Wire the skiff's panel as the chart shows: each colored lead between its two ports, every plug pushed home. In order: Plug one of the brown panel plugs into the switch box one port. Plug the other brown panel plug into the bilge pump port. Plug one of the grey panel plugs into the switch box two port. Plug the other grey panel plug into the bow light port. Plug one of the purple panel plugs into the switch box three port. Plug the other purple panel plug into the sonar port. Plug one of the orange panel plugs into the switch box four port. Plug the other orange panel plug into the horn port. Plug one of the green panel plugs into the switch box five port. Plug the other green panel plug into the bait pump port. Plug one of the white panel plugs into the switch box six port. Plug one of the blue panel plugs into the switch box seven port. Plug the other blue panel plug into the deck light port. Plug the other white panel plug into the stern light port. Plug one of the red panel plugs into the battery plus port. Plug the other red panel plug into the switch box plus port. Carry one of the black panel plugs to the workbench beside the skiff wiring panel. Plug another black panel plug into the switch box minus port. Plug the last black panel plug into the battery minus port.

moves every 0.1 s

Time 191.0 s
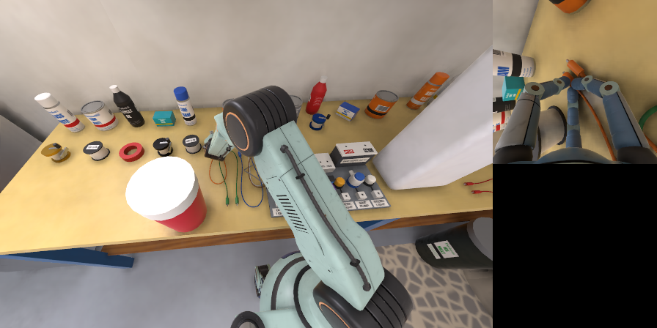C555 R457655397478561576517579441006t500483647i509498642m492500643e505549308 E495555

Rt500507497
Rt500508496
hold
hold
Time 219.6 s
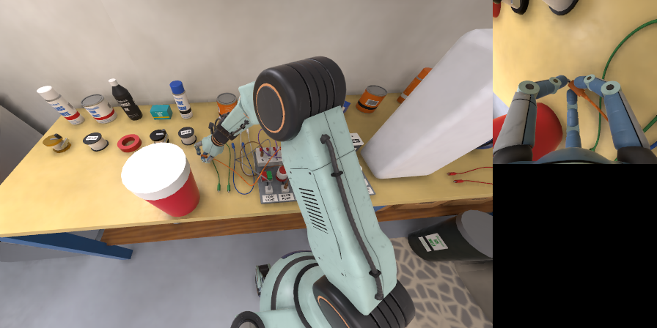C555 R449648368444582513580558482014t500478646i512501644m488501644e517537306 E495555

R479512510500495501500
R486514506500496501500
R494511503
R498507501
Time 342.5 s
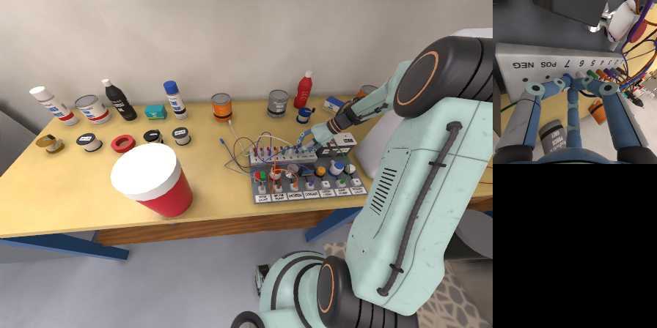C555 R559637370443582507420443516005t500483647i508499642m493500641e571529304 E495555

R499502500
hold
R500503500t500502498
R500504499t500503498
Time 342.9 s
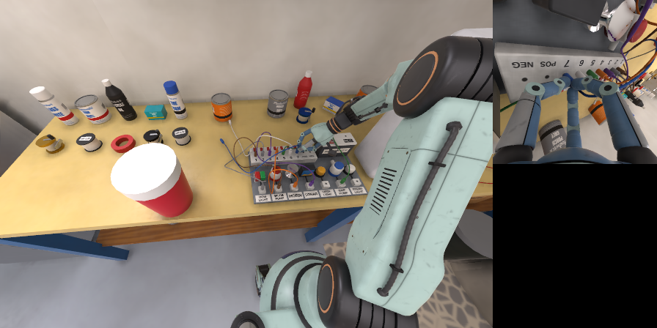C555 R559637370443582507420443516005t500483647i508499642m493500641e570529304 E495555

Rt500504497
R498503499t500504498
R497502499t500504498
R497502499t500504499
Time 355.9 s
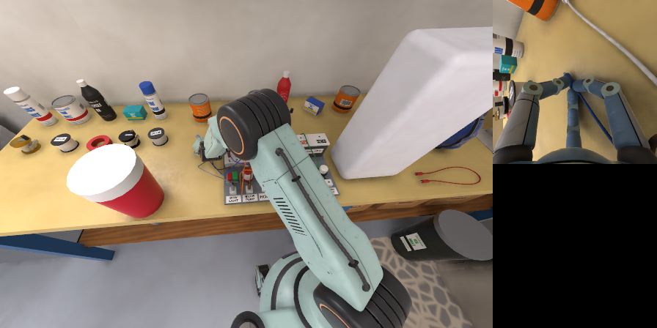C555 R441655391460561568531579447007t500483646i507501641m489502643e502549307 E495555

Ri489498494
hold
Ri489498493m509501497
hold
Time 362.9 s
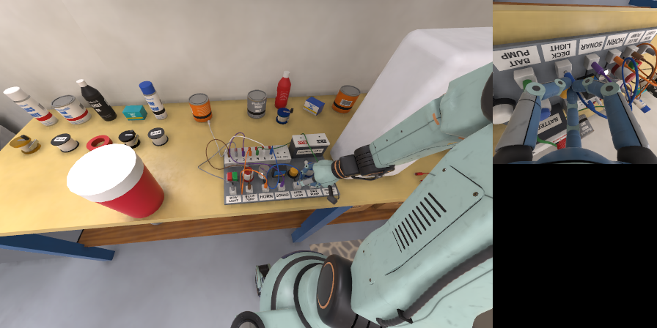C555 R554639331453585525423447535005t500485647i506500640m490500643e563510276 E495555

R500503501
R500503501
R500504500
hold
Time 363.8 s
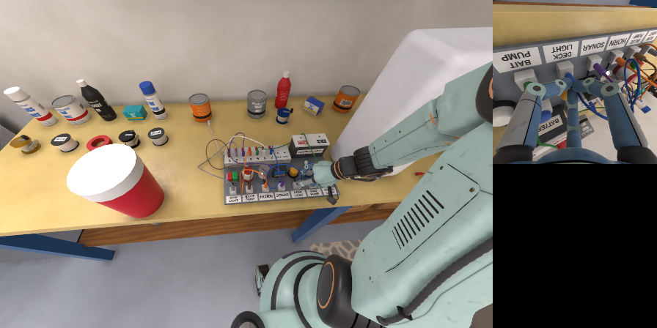C555 R554641331453584526423447535004t500487646i506502640m490501643e563511278 E495555

R501508498t500496501
R501509498t500494501
R500508499t500492502m517494490
R500506499t500497501
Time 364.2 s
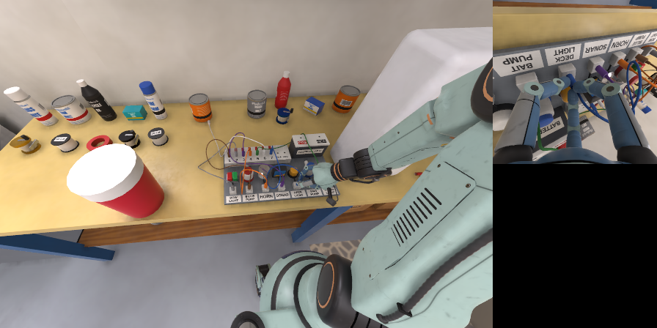C555 R554642331453584526423446535008t500482647i506502640m489503644e564512280 E495555

Rt500502500m518494490
R500505499t500504499i486493489
hold
Rt500495500i508505505m499504501
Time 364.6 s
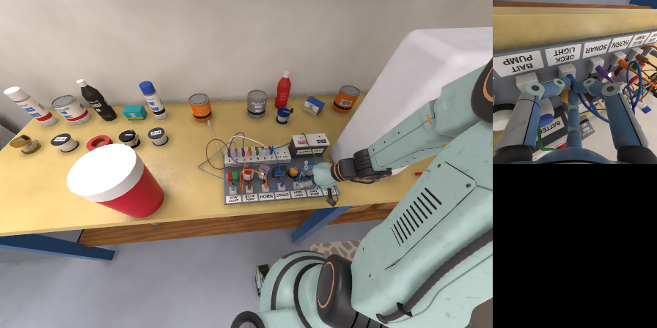C555 R554642331453584526423446534007t500484647i506503640m489503644e565512280 E495555

Rt500494500i517511508m490510503
R500504499i520512509m488511504
R499501500i515509505m488510503
Ri503501500m495503501
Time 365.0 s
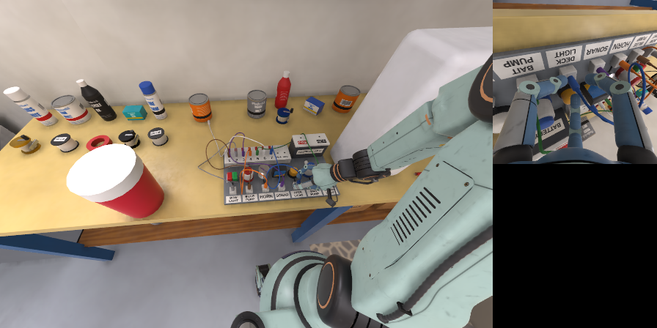C555 R554643330453585526423447535034t500478647i524514648m478514647e565512280 E495555

R500498499i497498499m501499500
R501496499i495497499m503497499
R503493498m503497499
R505488498
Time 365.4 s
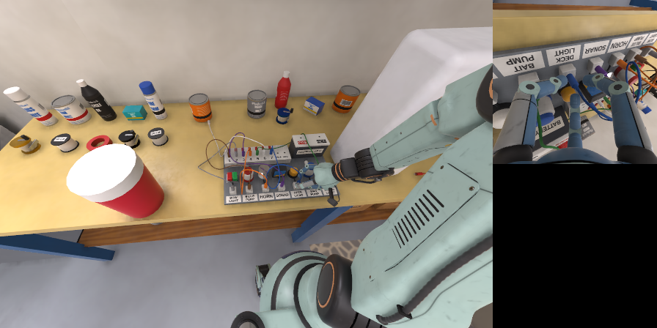C555 R555641330453585525423447535029t500478647i519511647m480512647e564511278 E495555

R508479496501499500500
R509469495502498500500
R506458497505495498500
R501451501508491496500
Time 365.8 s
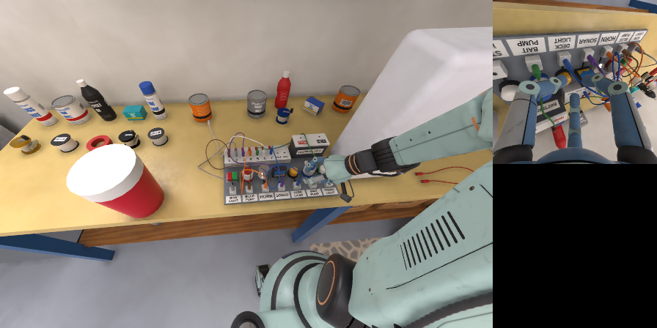C555 R558625328454584528420447527028t500478647i519511647m480511646e559507266 E495555

R490446509512486494500
R479446517515483492500
R470452525516482491500
R463459530517482491500
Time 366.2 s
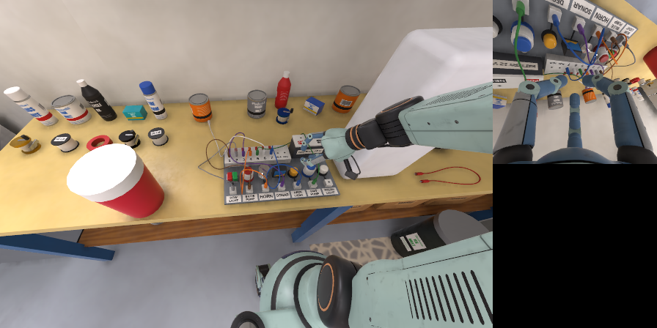C555 R548603337457583535410456495028t500478647i519511647m480511646e550504248 E495555

R457467535517482491500
R453474538516482490500
R450481541516482489500
R448487542517483489500
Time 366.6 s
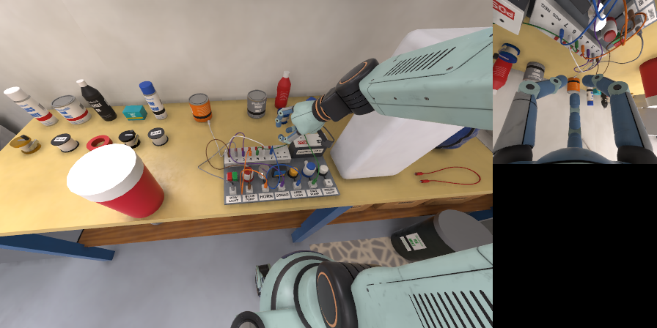C555 R527592354460581543410476462028t500478647i519511647m480511646e550504247 E495555

R447494543517483489500
R447498542516483488500
R447503542516483487500
R447507542516483487500
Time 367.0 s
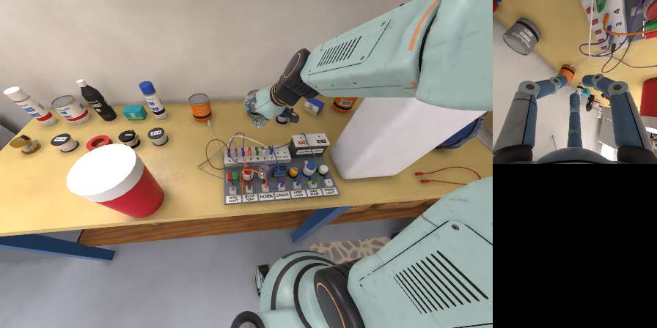C555 R504592372464577552422505438028t500478647i519511647m480511646e548505261 E495555

R447511543515484486500
R448515542515484485500
R448520541515484485500
R450524540515484484500
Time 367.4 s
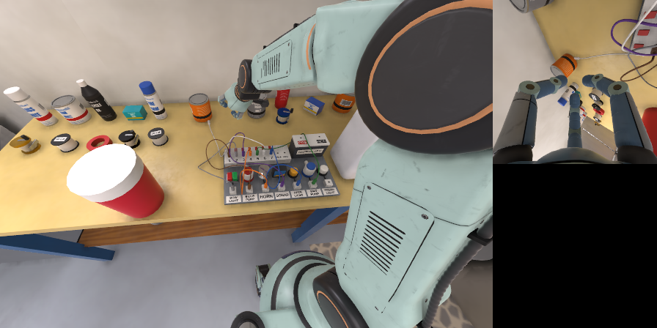C555 R482598391468573560443536426028t500478647i519511647m480511646e537512280 E495555

R451529539515484484500
R453533538514485484500
R456540535514485483500
R459546533514486482500
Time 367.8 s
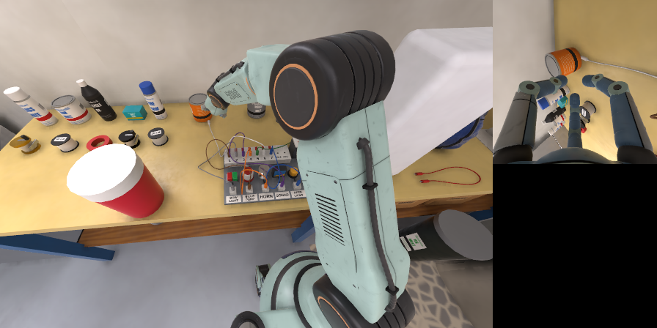C555 R463612406472569567473562426028t500478647i519511647m480511646e522526297 E495555

R464551529513486481500
R471554525513486481500
R478555519512488483500
R485551514510490485500
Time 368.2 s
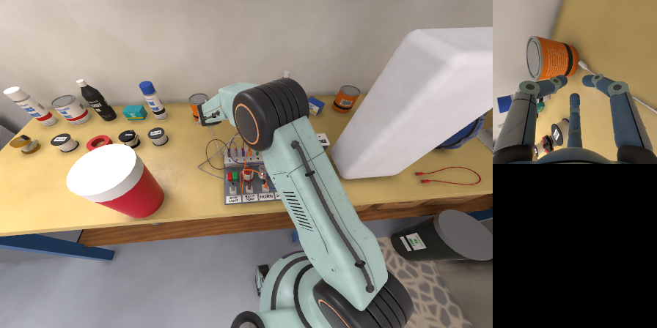C555 R451634416477563574505577436028t500478647i519511647m480511646e509545309 E495555

R491538508507492489500
R496525504505495493500
R499514501
hold
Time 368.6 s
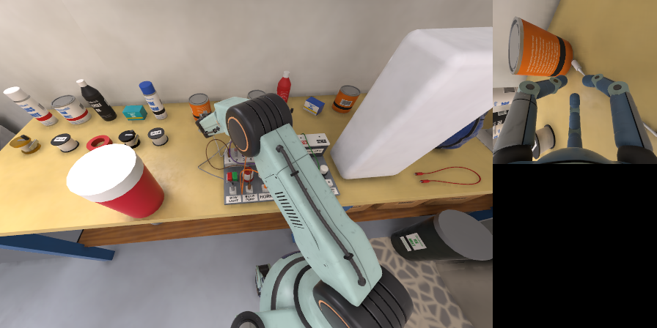C555 R449643417478561576516579441028t500478647i519511647m480511646e505554312 E495555

hold
hold
hold
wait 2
R500503504
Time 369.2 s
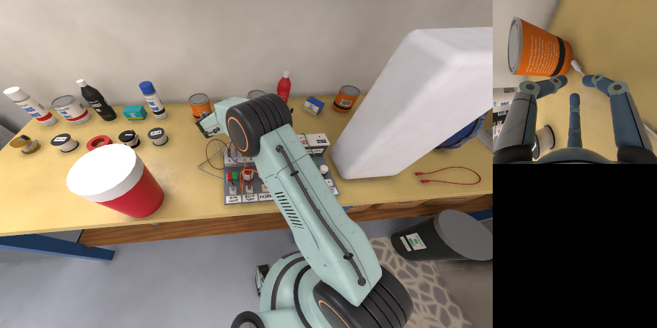C555 R449643418478561576516579441028t500478647i519511647m480511646e505555312 E495555

R498505509500502499500
R497507516500503499500
R496509520500504500500
R496512520500504500500
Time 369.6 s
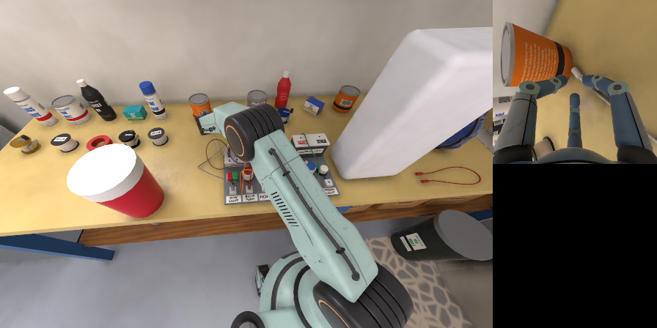C555 R448647425482561577514579440028t500478647i519511647m480511646e503562315 E495555

R496513517500503500500
R497514512501502500500
R499514506501501500500
R499512502
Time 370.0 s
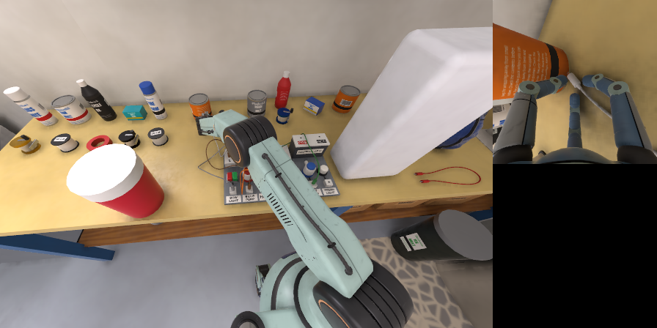C555 R448653429484561577512579440027t500478647i519510647m481510646e501572318 E495555

R500509501
R500507501
R500507501
R500507501i501505501m500505502
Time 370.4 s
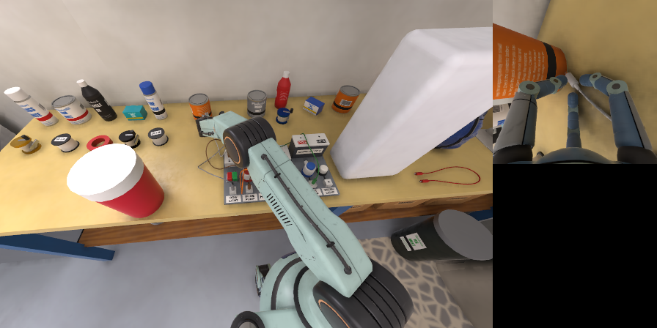C555 R447654429484561578512579440025t500478647i519506646m481507645e501573319 E495555

Ri501506501
Ri501507502m500507503
Ri501508502m499508503
Rt500505500i490499501m510499501
Ri485495495m518494491
hold
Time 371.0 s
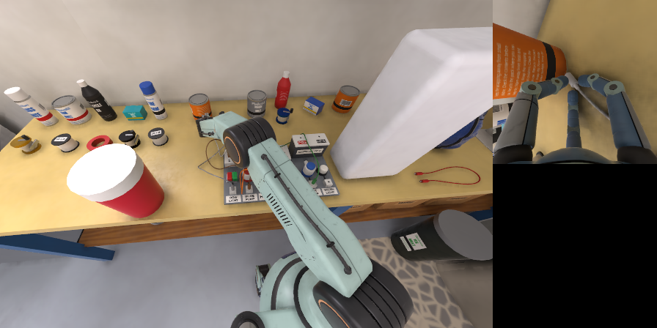C555 R447655429484561578512579440014t500481647i513503646m488503645e501573319 E495555

Ri494499497m508497494
Ri499506501m505500497
Rm507499496
Rm507498496
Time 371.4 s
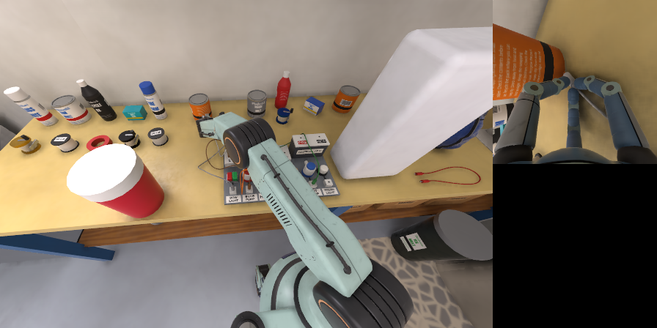C555 R448655429484561578512579440007t500483647i510502644m493502641e501574319 E495555

Ri500505502
Ri501505503m506497497
hold
Ri502506502m506497496
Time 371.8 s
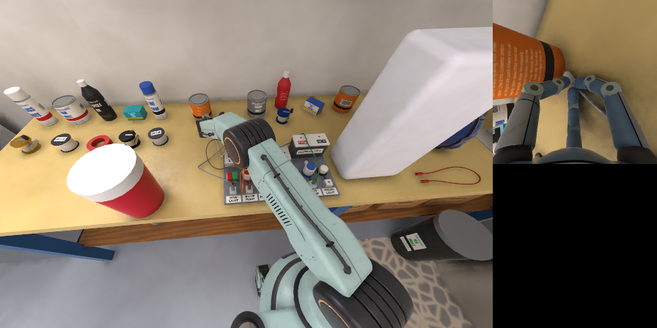C555 R447655429484561578513579440007t500483647i511502645m494500641e501574319 E495555

R500502501i502507502m506497496
Ri503507503m506496496
Ri503507503m505496496
Ri504507503m505496496
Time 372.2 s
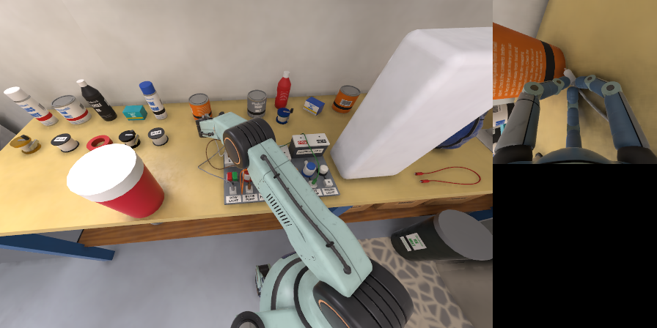C555 R447655429484561578512579440007t500483647i512502645m495498640e501574319 E495555

Ri505507503m504497497
Rt500502500i482494490m515497489
Rm516498489
hold
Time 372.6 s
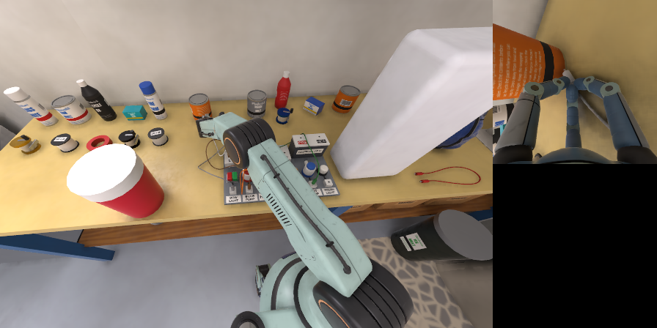C555 R447655429484561578513579440005t500483647i508502643m502493633e501574318 E495555

Rt500502499i487495491
Rt500503499i491495493m503502499
Rt500504498i493496494
Rt500505498
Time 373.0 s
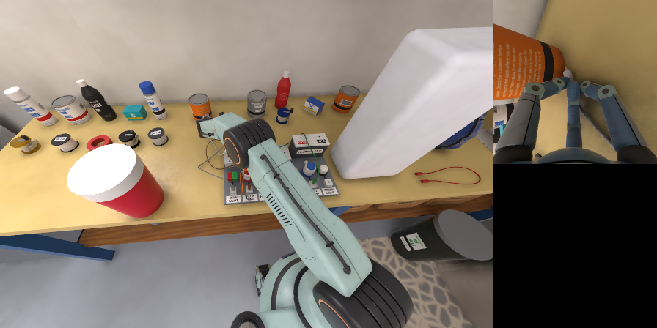C555 R447655429484561578512579440004t500484647i500501639m511491626e501574319 E495555

Rt500507496
Rt500507495
Rt500505496
Rt500503497
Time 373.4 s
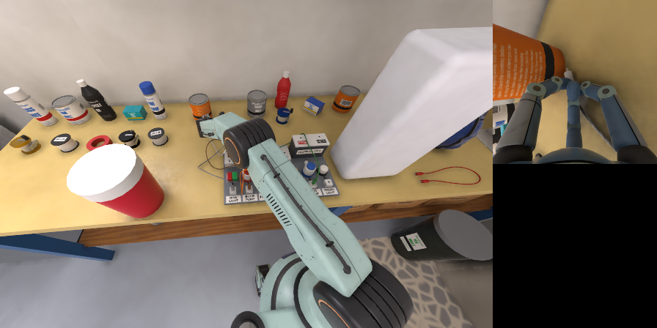C555 R447655429484561578512579440003t500486645i499501639m511492626e501574319 E495555

Rt500502497m500502501
Rt500501497
hold
Rt500487504i508503506m485511516
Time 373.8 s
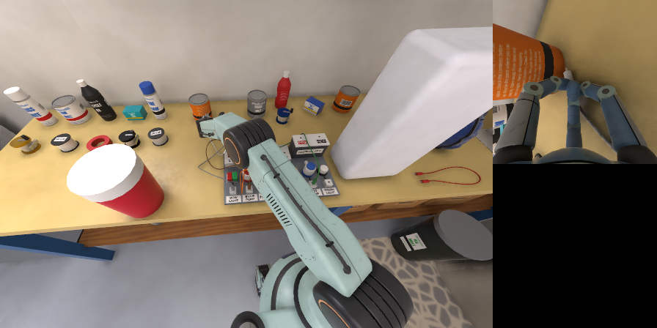C555 R447655429484561578512579440003t500486642i499501639m511491626e501574319 E495555

Rt500446506i506502505m482513519
Ri505501504m484512517
R501501500t500463501i501498500m489509511
R501500500t500487499i499497499m492509508
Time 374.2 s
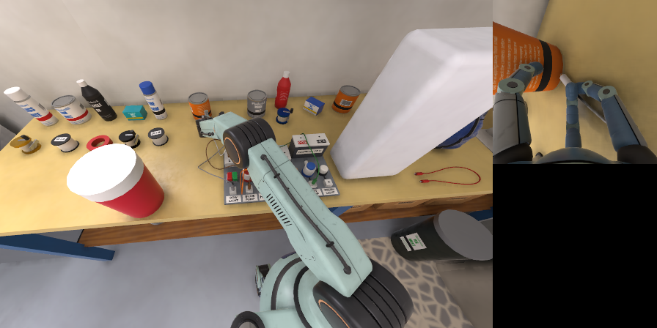C555 R447655429484561578512579440034t500437649i502504643m503493636e501574319 E495555

R501496500t500499499i498496498m495508506
R500490500t500501500i497495497m497508505
R501482495t500505499i494492495m501505502
R503476487t500509499i490489494m505503501
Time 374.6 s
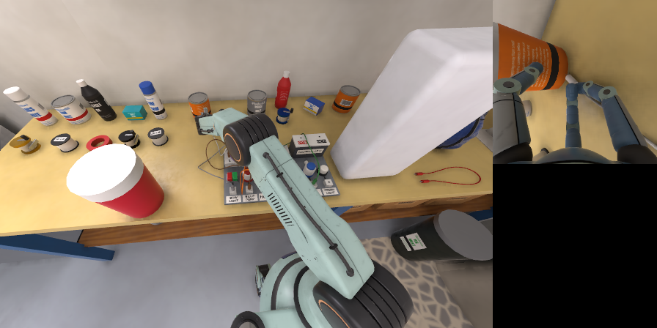C555 R448649427484561578512579440033t500440649i502506644m501494638e501570317 E495555

R505479478t500511499i488488493m508501500
R506484473t500501498i508500503m488513509
R505492475t500510499i519507503m478519509
R504499481t500510499
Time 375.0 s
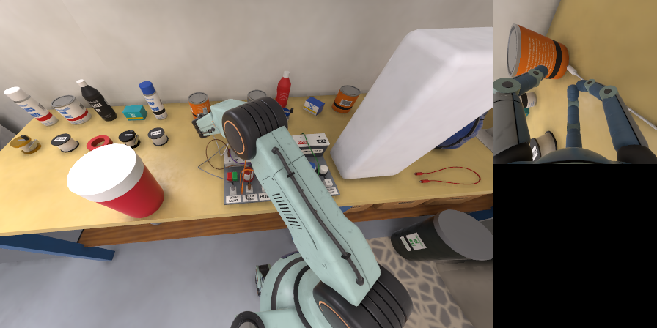C555 R450644417484561578512579441032t500449647i511508647m492503644e503556312 E495555

R502502490
Rt500511500i505502500m493505501
Rt500512500
Rt500512500
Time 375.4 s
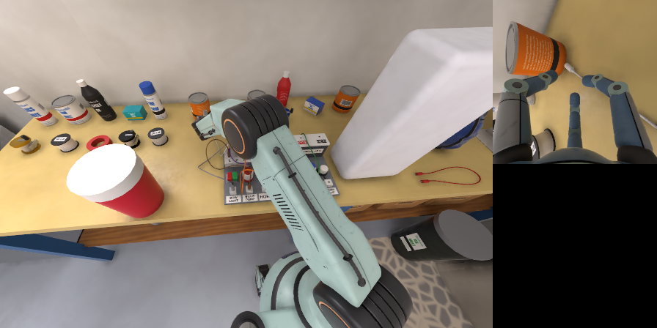C555 R450644416484561578513579440037t500464647i519511647m481511647e503554311 E495555

Rt500513500
Rt500512500
Rt500511496i486492493m514492493
Rt500504500i501500500m500501500
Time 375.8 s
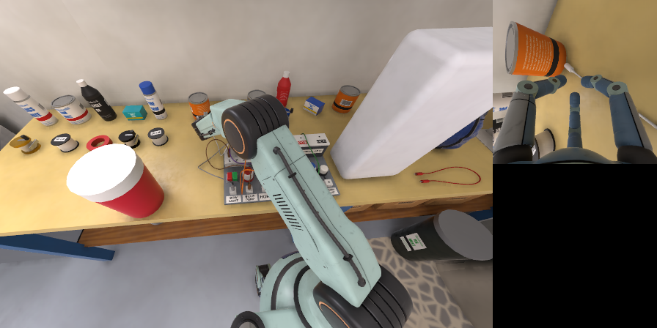C555 R450644416484561578512579440019t500478645i513508644m486508644e503554311 E495555

Rt500502500i502501501m498501501
Ri507504503
hold
R499502503
